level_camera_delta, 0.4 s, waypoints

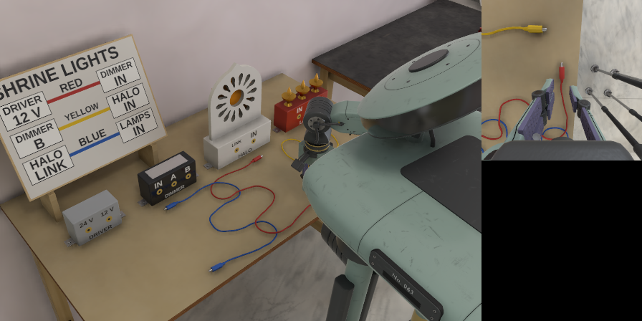R 206 967 1058, 6 100 5, 67 0 -74, 27. Base. Camera 1040, 0 64 77, 100 0 0

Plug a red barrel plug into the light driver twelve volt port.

R508508506500500500500 B500500500
